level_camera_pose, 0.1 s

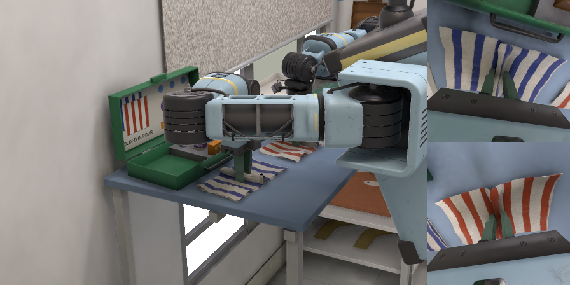R 205 654 1643, 0 100 1, 62 -1 78, 12. L 46 654 1431, 0 100 1, 60 0 80, 19. Base. Camera 668, -1 37 93, 100 4 0
R551664661500600501562499578012 L512664608500600501560500580019 B500500500

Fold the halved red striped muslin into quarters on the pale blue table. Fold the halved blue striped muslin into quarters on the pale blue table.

R551665661501600500562499578006 L512665608500600501560499580010
